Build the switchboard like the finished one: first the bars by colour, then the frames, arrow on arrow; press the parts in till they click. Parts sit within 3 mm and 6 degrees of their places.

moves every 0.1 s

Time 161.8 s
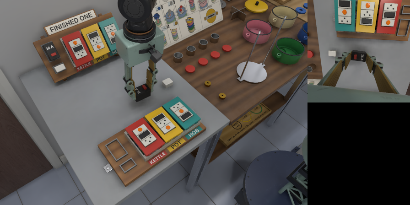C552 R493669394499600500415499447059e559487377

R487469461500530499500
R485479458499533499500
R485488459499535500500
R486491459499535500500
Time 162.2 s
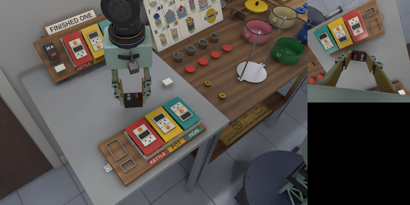C552 R487658376500600502400500498059e560483365

R486494459499535501500
R487497458498535501500
R487500458498535501500
R486502458499535501500
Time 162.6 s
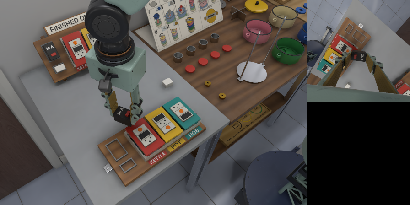C552 R481657358500600501412500548059e559484355

R485509457499534500500
R486514458499532501500
R489522467499524501500
R493525479499514501500
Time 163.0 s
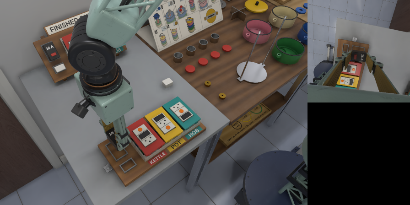C552 R475664343501600501438500578059e553490345

R496522490
R499515498
R501506501
hold
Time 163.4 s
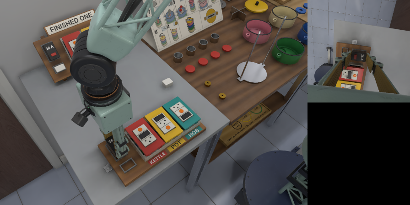C552 R475670341500600500440500580059e550494344

hold
hold
R500501500
R500503500500501501500
R500503500
